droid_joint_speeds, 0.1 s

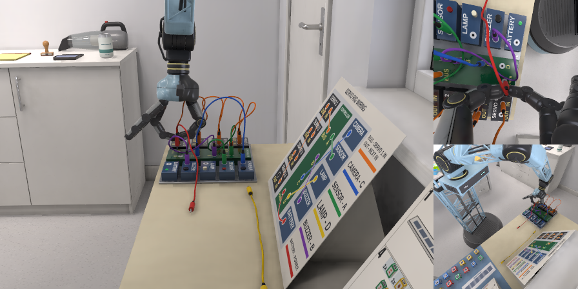R joints 1 72 45 96 115 -55 90, 618 303 60, -10 -15 -98, -97 25 6, 4, tips 0 -14 158, 30 125 156, 0 13 161, -30 123 158. Torso joints 580. Base. Camera 339 -862 463, 30 89 -33, 95 -33 -2

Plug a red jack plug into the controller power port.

[0.00, 0.00, 0.00, 0.00, 0.00, 0.00, 0.00, 1.00, 0.000, 0.000, 0.000, 0.000, 0.000, 0.000, 0.000, 0.000, 0.000, 0.000, 0.000, 0.000, 0.000, 0.000, 0.000, 0.00]
